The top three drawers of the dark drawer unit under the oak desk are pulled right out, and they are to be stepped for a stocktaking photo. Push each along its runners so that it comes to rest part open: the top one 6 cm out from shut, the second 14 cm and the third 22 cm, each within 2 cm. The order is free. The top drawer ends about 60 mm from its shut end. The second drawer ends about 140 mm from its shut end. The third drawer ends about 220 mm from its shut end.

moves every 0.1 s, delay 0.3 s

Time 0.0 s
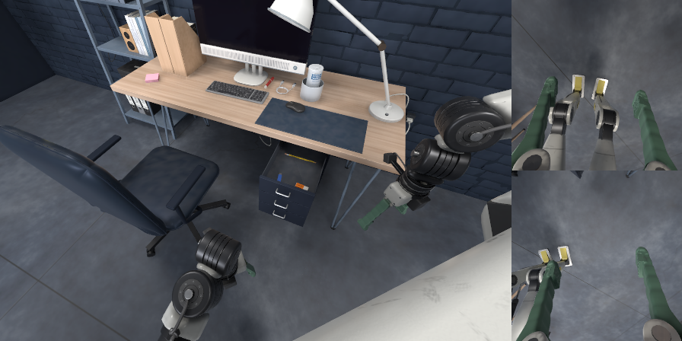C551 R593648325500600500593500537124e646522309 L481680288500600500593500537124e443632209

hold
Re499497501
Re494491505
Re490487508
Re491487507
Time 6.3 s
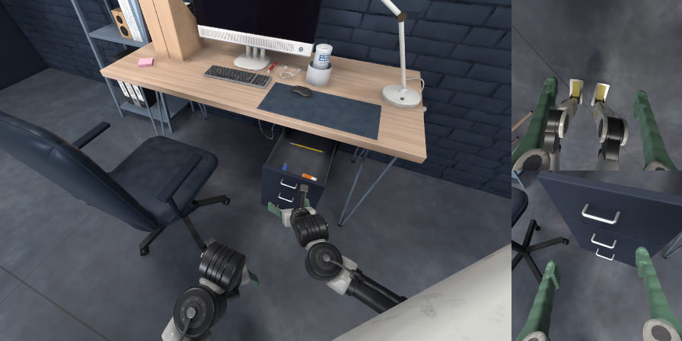C551 R531681358492571570599500512124e595630250 L483680281500600500593500537124e442632204

R510500522
R511500525
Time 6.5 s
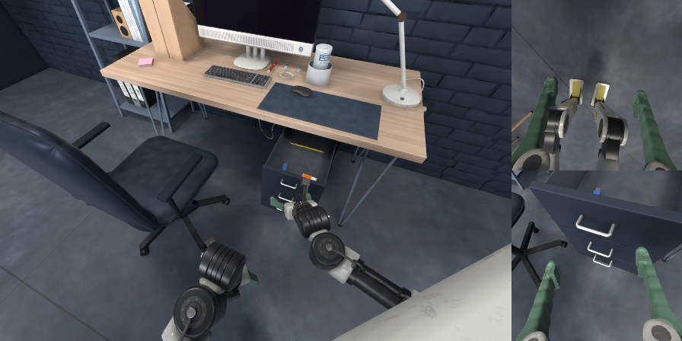C551 R533682363492571570599500512124e596629252 L483680281500600500593500537124e442632204

R514500533
R516500538
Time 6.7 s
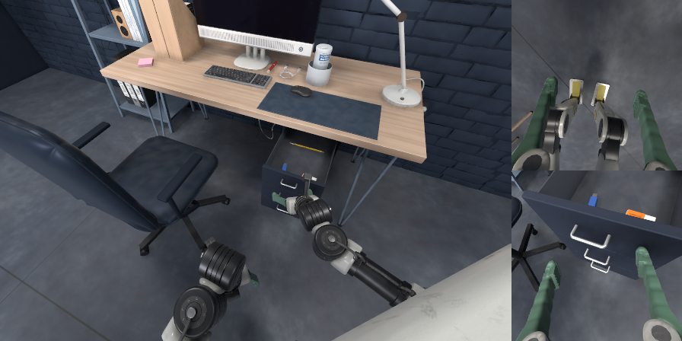C551 R535681367492571570599500512124e596629254 L483680281500600500593500537124e442632204

R517500539
R517500538
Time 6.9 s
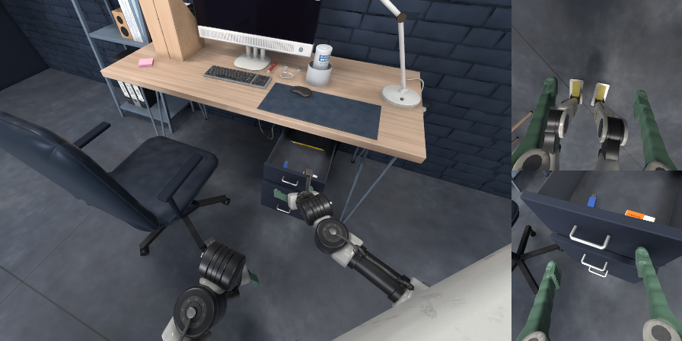C551 R537681372493571570599500511123e596629257 L483680282500600500593500537124e443632205

R517500538
R517500538501498500500
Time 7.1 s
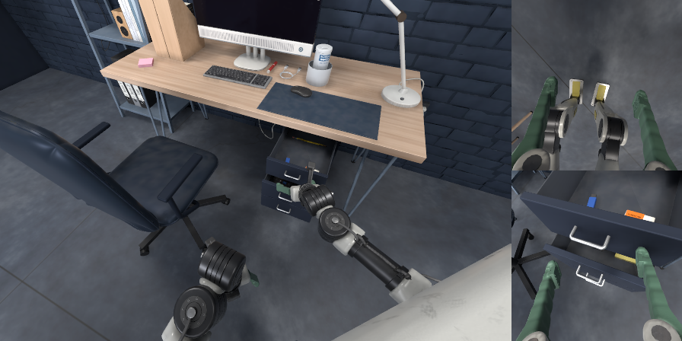C551 R541681381493571570599500510123e594629262 L483680282500600500593500537124e442632204

R517500539
R517500538e500493527
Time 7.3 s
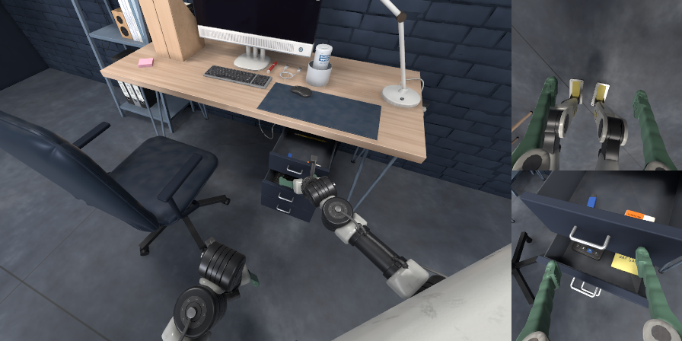C551 R544681389493571570599500510123e593628267 L483680282500600500593500537124e442632204

R517500538
R517500539
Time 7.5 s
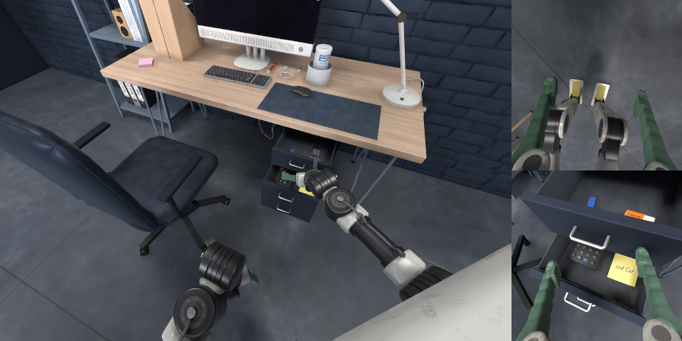C551 R546681394492571570599500511124e593628269 L483680282500600500593500537124e442632204

R517500538
R516500537
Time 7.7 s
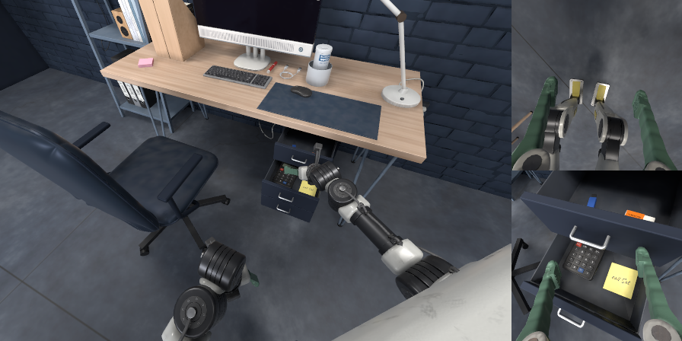C551 R550681403492571570599500511123e592626277 L483680282500600500593500537124e442632204

R515500534
R513500529
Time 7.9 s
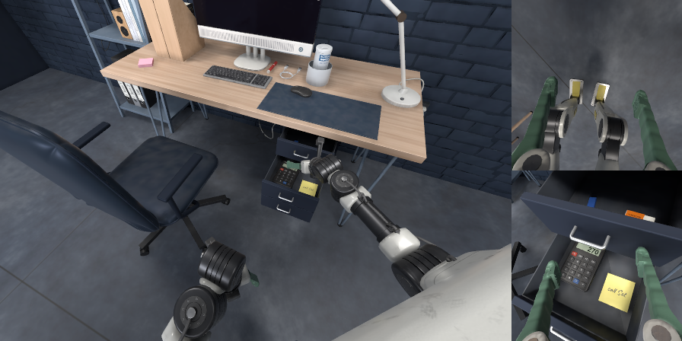C551 R552681409492571570599500511123e591625280 L483680282500600500593500537124e442632204

R509500521
R506500515
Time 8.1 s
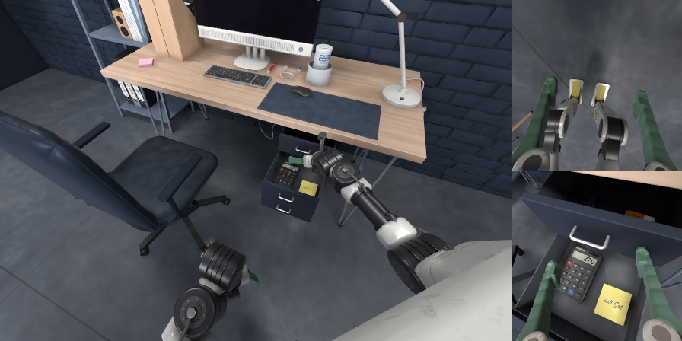C551 R556681417492571570599500511123e589621288 L483680282500600500593500537124e442632204

R504500510
hold
